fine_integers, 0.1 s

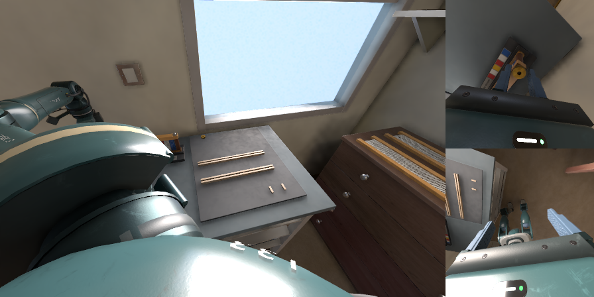R 390 -145 473, 0 0 -100, 0 -100 0, 110. L 44 781 148, -1 -1 -100, 15 99 -1, 34. Base. Head 47 42. Camera 86 61 547, 51 54 -67, 73 -68 0
39027,-14518,47266,31416,4,-2,11000,4440,78065,14769,-2306,-31268,89,3428,0,0,0,8211,7339

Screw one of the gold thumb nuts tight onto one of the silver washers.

39035,-14547,47252,31420,-6,-1,11000,4467,78048,14784,5152,-30874,12,3428,-3,-7,0,8204,7336
